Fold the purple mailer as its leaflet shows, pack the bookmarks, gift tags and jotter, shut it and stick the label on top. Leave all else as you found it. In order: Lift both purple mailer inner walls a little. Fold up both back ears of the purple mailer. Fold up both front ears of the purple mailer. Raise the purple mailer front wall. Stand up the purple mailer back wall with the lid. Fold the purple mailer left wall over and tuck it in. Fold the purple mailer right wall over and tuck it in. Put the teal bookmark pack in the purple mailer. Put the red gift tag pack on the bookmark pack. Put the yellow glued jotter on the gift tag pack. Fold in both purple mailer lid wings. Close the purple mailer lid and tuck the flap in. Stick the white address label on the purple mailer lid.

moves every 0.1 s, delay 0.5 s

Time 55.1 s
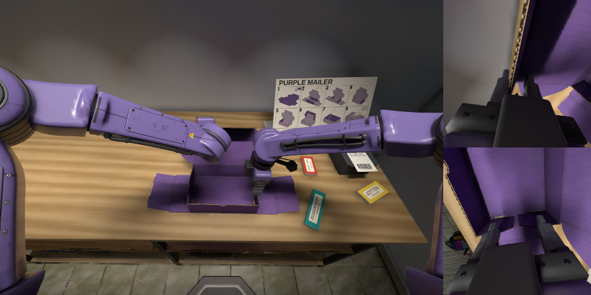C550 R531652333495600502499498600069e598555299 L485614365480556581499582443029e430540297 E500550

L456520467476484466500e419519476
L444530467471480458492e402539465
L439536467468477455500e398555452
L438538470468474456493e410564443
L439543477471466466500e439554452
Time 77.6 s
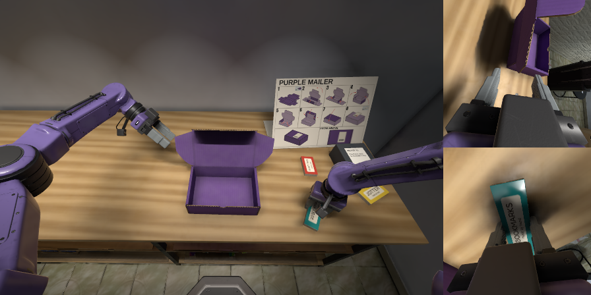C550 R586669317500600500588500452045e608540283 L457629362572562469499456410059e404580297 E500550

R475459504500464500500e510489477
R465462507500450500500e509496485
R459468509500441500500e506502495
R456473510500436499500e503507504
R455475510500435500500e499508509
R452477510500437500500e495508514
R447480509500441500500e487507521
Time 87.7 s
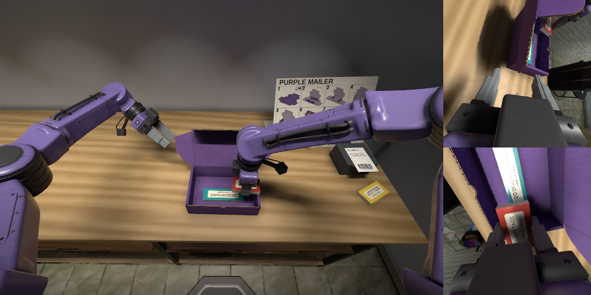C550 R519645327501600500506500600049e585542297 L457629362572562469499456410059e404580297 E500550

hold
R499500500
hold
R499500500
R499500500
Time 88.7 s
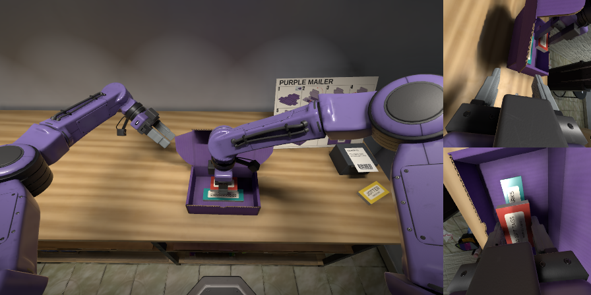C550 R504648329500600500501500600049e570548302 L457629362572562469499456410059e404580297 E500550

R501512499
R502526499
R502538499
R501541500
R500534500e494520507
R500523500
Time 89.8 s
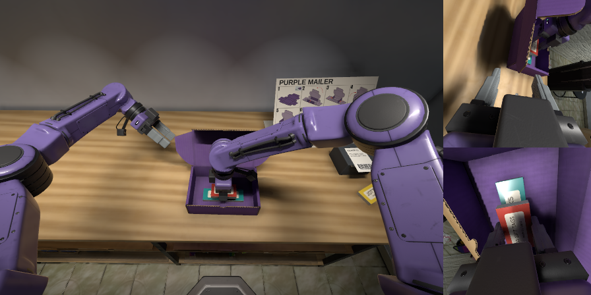C550 R504662329500600500501500600049e566555305 L457629362572562469499456410059e404580297 E500550

hold
hold
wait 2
R501499500
hold
hold
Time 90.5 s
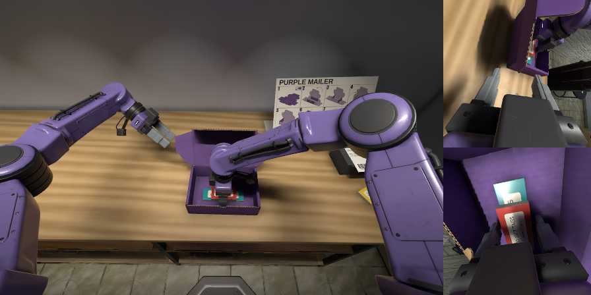C550 R504665328500600500501500600064e566557306 L457629362572562469499456410059e404580297 E500550

hold
R500486500
R502471500
R510454498
R522447495e532468484
R543453491500499500500e549470479
R563466488500498499500e562477474
R579481487500494498500
R585490488500490497504
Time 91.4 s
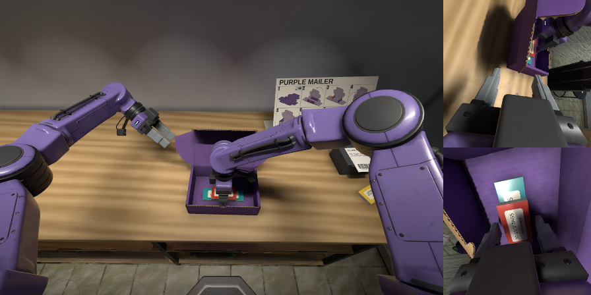C550 R504660329500600500501500600064e567554305 L457629361572562469499456410059e404580297 E500550

R587496490500487496500e568502462
R587498491500486495503e566509458
R587500494500487495500e564516453
R587500497500488495500e559521449
R588501501500490496500e553527447
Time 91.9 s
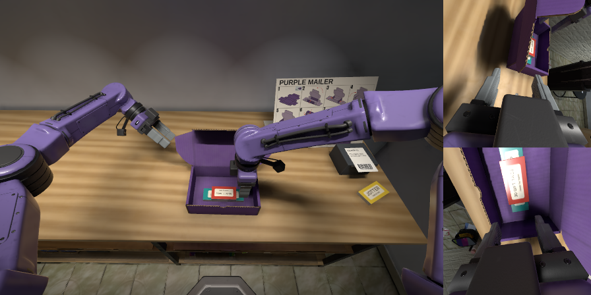C550 R524643326500600501499499600064e588542296 L457629362572562469499456410059e404580297 E500550

R588501504500491496500e546532447
R588501506500491496500e539537448
R588501507500491496500e532543450
R588501507500492496500e525546454
R588502507500492497500e519553458
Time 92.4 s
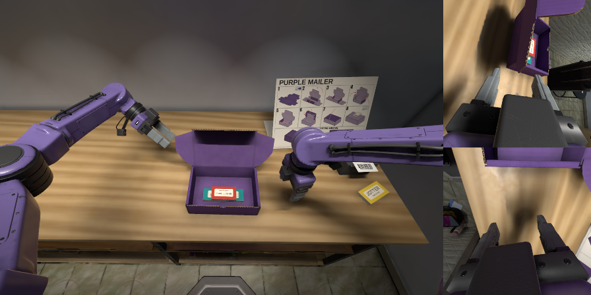C550 R561642323505600503480498598071e617546277 L457629362572562469499456410059e404580297 E500550

R588502507500492497500e512552466
R586505506500492497500
R577513505500493496500
R565524504500495496500
R548533503499496497500
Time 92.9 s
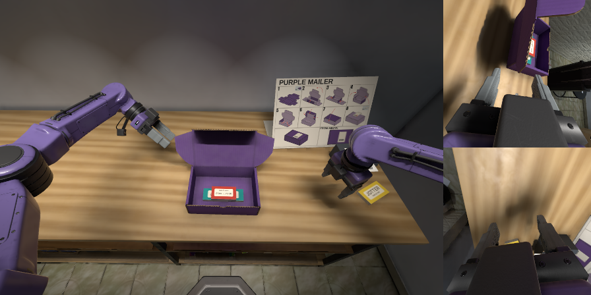C550 R598641327508600505467498594071e634563254 L456629362572562469499456410059e404580297 E500550

R534537502500497498500
R520527502500498498500e500489509
R510515501
hold
hold
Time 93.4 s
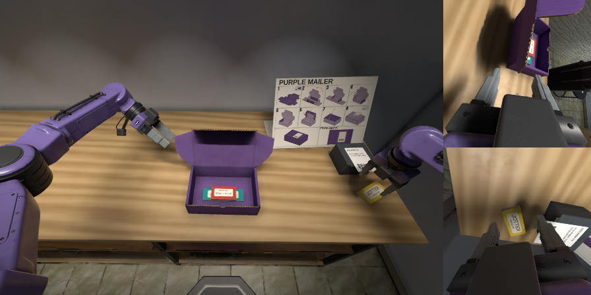C550 R632645330510599506456499590071e638580244 L456629362572562469499456410059e404580297 E500550

hold
hold
hold
hold
R500501499
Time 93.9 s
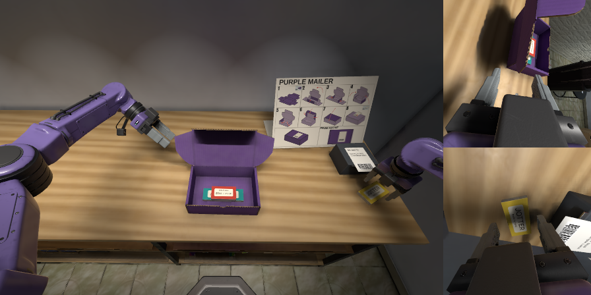C550 R641655331512599506454500589071e637575247 L456629362572562469499456410059e404580297 E500550

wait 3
R499509500
R499518500
R499527500
R500529500
R500526500
R500520500
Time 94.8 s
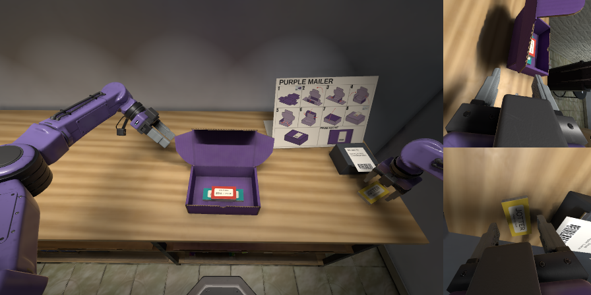C550 R641655331512599506454500589071e637576247 L456629362572562469499456410059e404580297 E500550

R500512500
hold
hold
R500500500500500500497
R500500500500500500497
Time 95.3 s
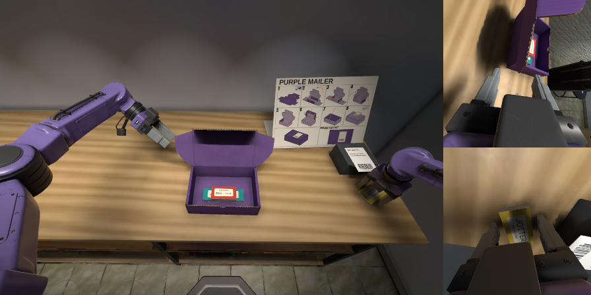C550 R641665331513599506454501589071e636571253 L457629362572562469499456410059e404580297 E500550

R500500500500500500473
hold
hold
hold
hold
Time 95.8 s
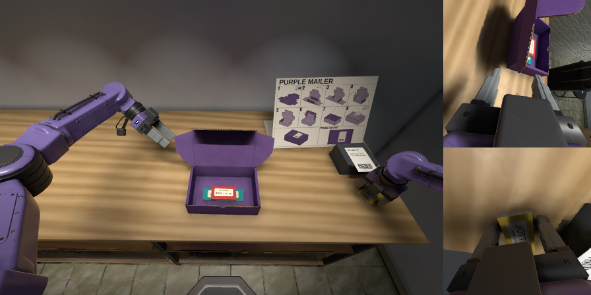C550 R641668331512599506454500589068e635571255 L456629362572562469499456410059e404580297 E500550

hold
hold
hold
R500499499
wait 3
R498485500
R495469500500501500500
R489448500
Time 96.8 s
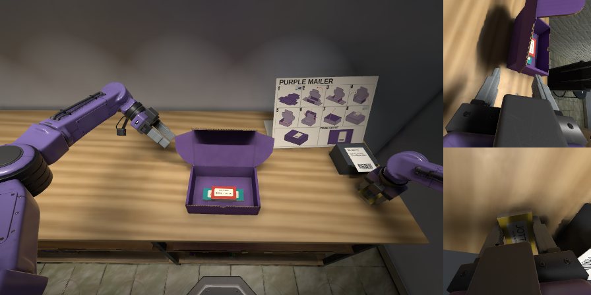C550 R641668331512599506454500589054e635571255 L457629362572562469499456410059e404580297 E500550

R482437498500502500500
R467443496500504500500
R450458495500506500500
R434477494499508500500
R424489493499509500500e497465520
R418496492499510500500e492457531
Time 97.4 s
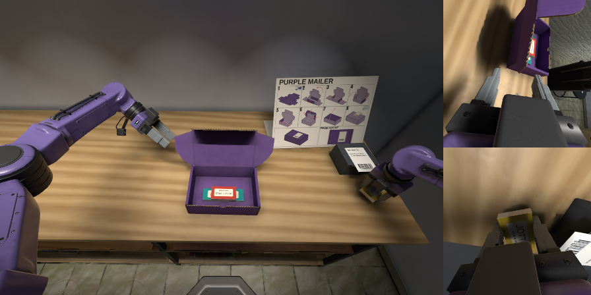C550 R639659331512599506455500589054e637573249 L456629361572562469499456410059e404580297 E500550

R415499492500510501500e485452539
R414499492500510501500e476447548
R415499491500510501500e468450552
R414500491499510501500e462457554
R414500491500510501500
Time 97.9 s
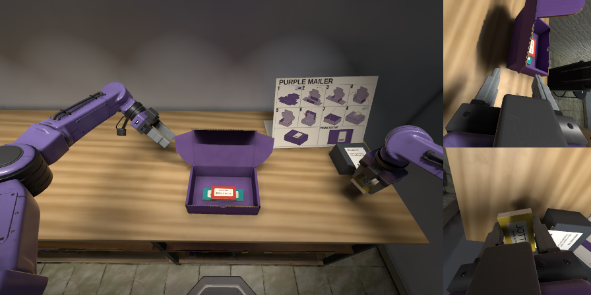C550 R618643329514599506463500593054e637573247 L456629362572562469499456410059e404580297 E500550

R414500493500509502500
R415500495500509502500e441475552
R414502499500509502500e436482549
R414503503500509501500e432491546
R414504506500508501500e429497541
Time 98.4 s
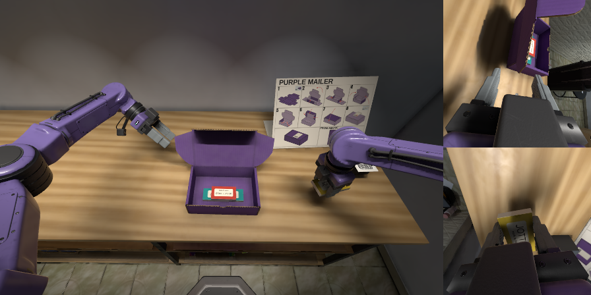C550 R583642325515599504477500597054e626553267 L457629362572562469499456410059e404580297 E500550

R414504507500508501500e428502535
R414505508500507502500e427507529
R415507508500506502500e428513523
R421509509e434518518
R432510509e443521513
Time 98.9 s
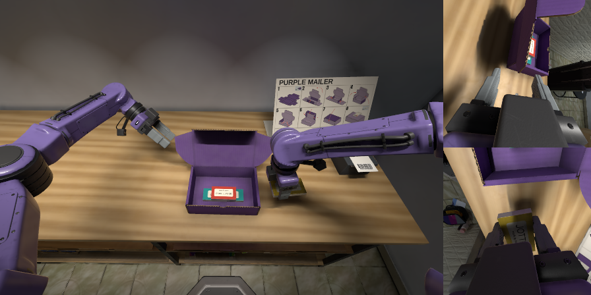C550 R547643324515599502491500600054e600542289 L457629362572563469499456410059e404580297 E500550

R455508506
R477504502
hold
hold
hold
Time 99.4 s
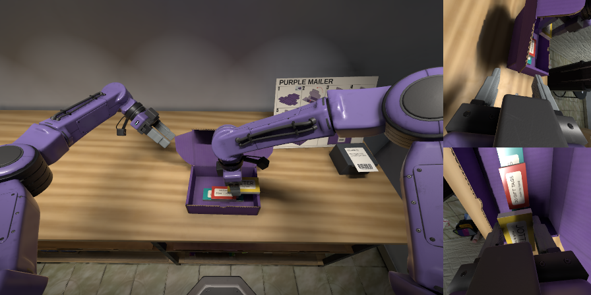C550 R512645327515599500501500600054e569545301 L457629362572562469499456410059e404580297 E500550

R499511501
R499523502
R499531501
R500532500
R500525500
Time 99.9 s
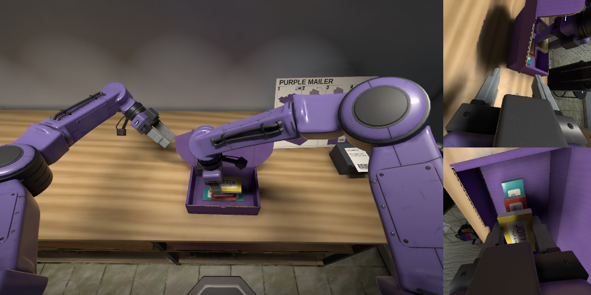C550 R500647328514599500501500600054e560549303 L456629362572562469499456410059e404580297 E500550

R500517500e497512504
R500508500e500508503
R500504499500500500515
hold
hold
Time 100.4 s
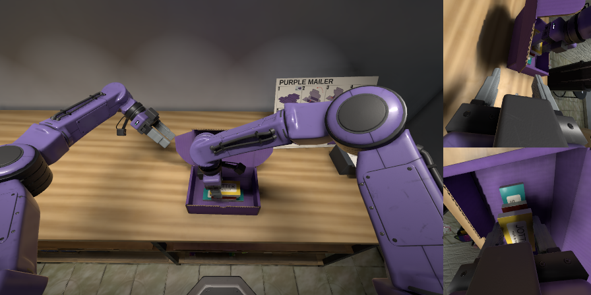C550 R500656329514599500501500600054e557554304 L457629362572562469499456410059e404580297 E500550

hold
hold
hold
R501487500
R503475500
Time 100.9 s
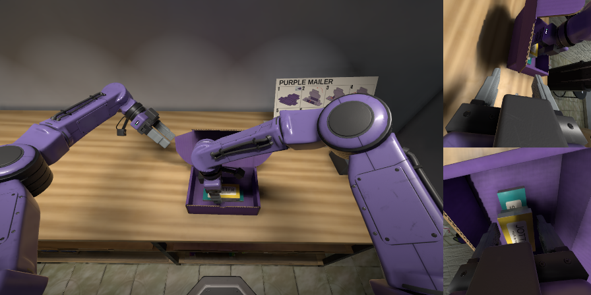C550 R500660329514599500501500600069e556557306 L457629362572562469499456410059e404580297 E500550

R513462500499501503500
R527459498498501506500
R546464498496502510500e569480488
R561472497495503514497e587490482
R571478497494503516500e597501474
R573480498493503517500e596510465
R571480502492504520500e591521458
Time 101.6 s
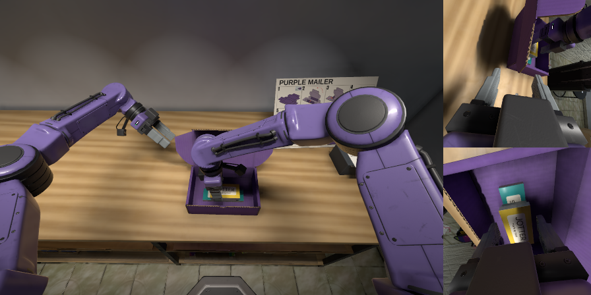C550 R501654329513599500501500600069e559552304 L457629362572562469499456410059e405580297 E500550

R566481509490505524500e581532455
R559480523488506532500
R552480538486507539496
R544480550485508541500
R534481556487507538500
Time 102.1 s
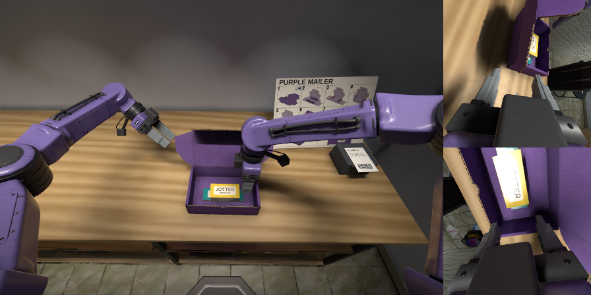C550 R525641328493600493504507600066e594548296 L456629362572562469499456410059e404580297 E500550

R516486557491505528500
R500491552496503516500
R492497536499502507500
R494499518500501502500
hold
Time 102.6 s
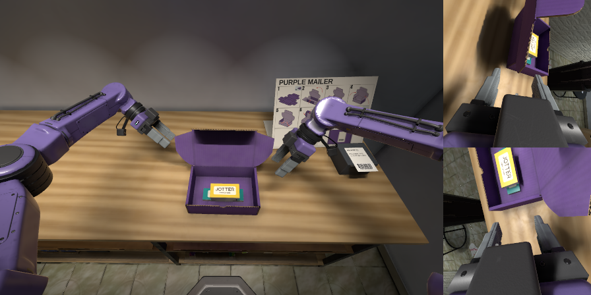C550 R549632340448583478505528596062e620563283 L456629362572563469499456410059e404580297 E500550

hold
hold
hold
hold
R499501501
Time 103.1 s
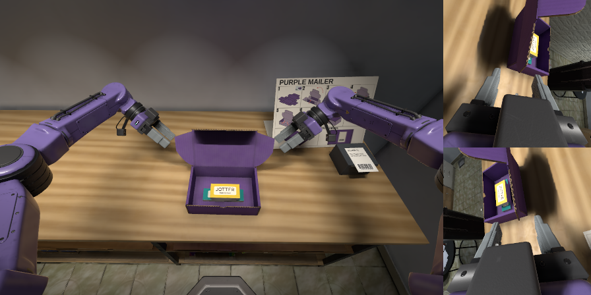C550 R552628358428565475501537593062e611570293 L457629361572562469499456410059e405580297 E500550

hold
hold
hold
hold
Re503508498
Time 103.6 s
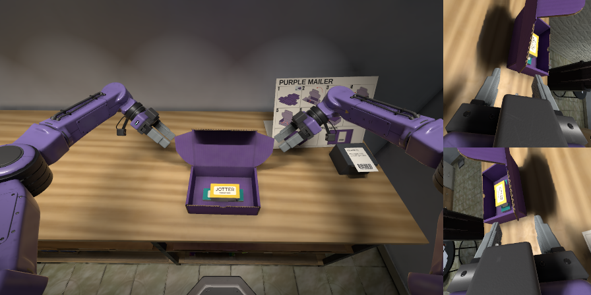C550 R552628358428565475501537593062e611570293 L457629362572562469499456410059e404580297 E500550

Re504514499
Re506518496
Re505517497
hold
hold
hold
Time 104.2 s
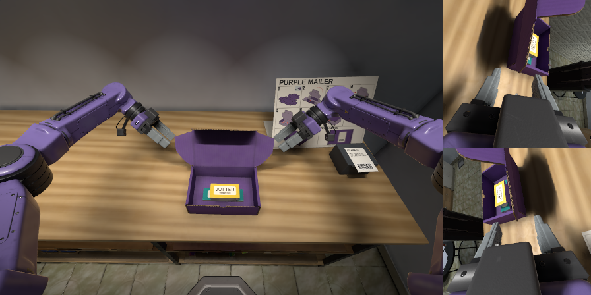C550 R552628359428565475501537593062e610571293 L457629362572562469499456410059e404580297 E500550

hold
R491507496 L509506494503500500500
R483515492500500501484 L517513488505501500487
R475521489e501510498 L523519483506501500500
R474522489500501500479e500511500 L523520484505500500470
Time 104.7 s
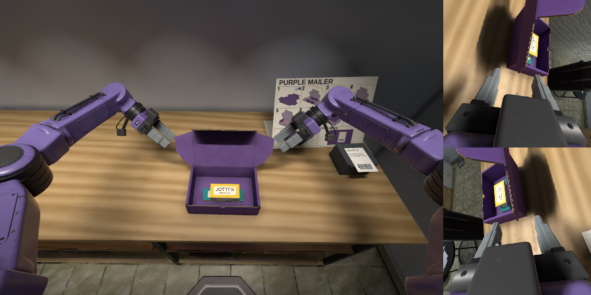C550 R552628359428565475501537593062e612577292 L456629362572562469499456410059e404580297 E500550

R479518491 L519516488504500500500e491508493
R485512494500501500485 L513511492502500500485e496506497
R492506497 L507507496
R496502498500502500490 L503502498500498501491
R498499496500512495500 L502499495500488505500
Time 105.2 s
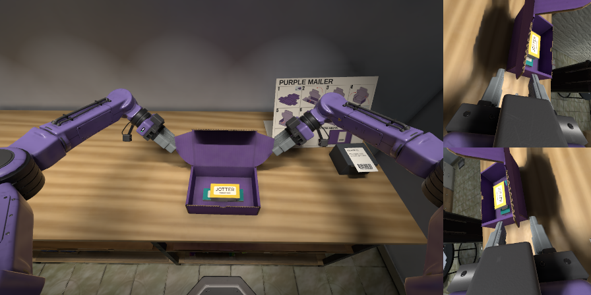C550 R546633356428564475501537593031e612578292 L462633358571564472498461408032e401580295 E500550

R497497492499524490500 L502497491500475510500
R495496487499537485500 L504496487501463515500
R493495485499544482500 L506495484501456518500
R490495485499547481500e516462475 L509495485501453519500e479461473
R487496487499547481500e497447490 L513496486501452518500e498447486
